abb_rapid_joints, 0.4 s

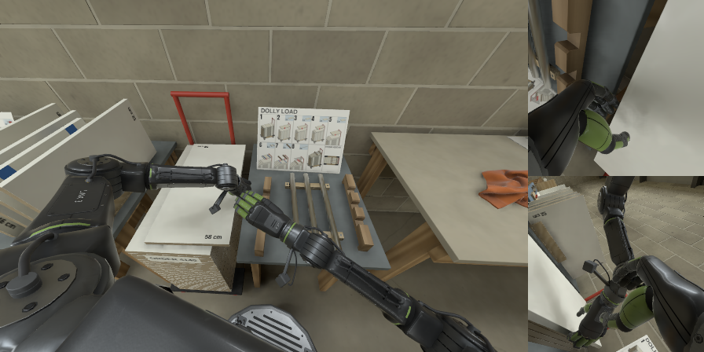R joints 34 20 -73 111 19 -9 -8, 358 182 179, 50 70 -50, -21 66 72, 56, tips 15 11 125, 21 82 125, 4 82 125, -13 82 122, -27 85 109. L joints 67 56 -94 105 41 -59 -30, 499 318 50, 43 65 -63, -25 75 61, 41, tips 15 -19 124, 21 -77 126, 4 -74 125, -12 -75 122, -27 -76 110. Torso joints 362. Base. Head 21 46. Camera 97 30 632, 65 25 -72, 35 -94 0
T_ROB_R: MoveAbsJ [34.5,20.1,-72.5,110.7,18.5,-9.1,-8.0], vmax, fine, tool0;
T_ROB_R: g_MoveTo 55.9;
T_ROB_R: Set_thumb [15.3,11.2,124.8];
T_ROB_R: Set_index [21.0,82.5,125.4];
T_ROB_R: Set_middle [4.0,81.9,125.0];
T_ROB_R: Set_ring [-12.7,82.5,121.5];
T_ROB_R: Set_little [-27.1,84.8,109.0];
T_ROB_L: MoveAbsJ [67.3,56.4,-94.2,104.8,40.9,-58.8,-30.1], vmax, fine, tool0;
T_ROB_L: g_MoveTo 41.3;
T_ROB_L: Set_thumb [15.0,-19.3,124.3];
T_ROB_L: Set_index [20.6,-76.9,125.5];
T_ROB_L: Set_middle [4.2,-74.4,124.9];
T_ROB_L: Set_ring [-12.5,-75.3,121.7];
T_ROB_L: Set_little [-27.3,-76.5,109.7];
Set_torso [362.0];
Set_base [0.0,0.0,0.0];
Set_head [20.7,45.8];

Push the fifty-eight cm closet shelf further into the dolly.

T_ROB_R: MoveAbsJ [42.0,20.4,-76.0,110.6,22.2,-9.5,-6.4], vmax, fine, tool0;
T_ROB_R: g_MoveTo 55.8;
T_ROB_R: Set_thumb [15.1,11.4,124.8];
T_ROB_R: Set_index [21.4,83.2,124.8];
T_ROB_R: Set_middle [3.9,82.0,125.7];
T_ROB_R: Set_little [-27.1,85.0,109.0];
T_ROB_L: MoveAbsJ [67.0,61.2,-94.1,103.4,43.4,-54.7,-35.1], vmax, fine, tool0;
T_ROB_L: g_MoveTo 39.3;
T_ROB_L: Set_thumb [14.8,-19.3,124.4];
T_ROB_L: Set_index [21.5,-72.3,125.5];
T_ROB_L: Set_middle [4.3,-74.3,125.0];
T_ROB_L: Set_little [-28.0,-76.0,109.4];
Set_base [0.0,-0.1,0.0];
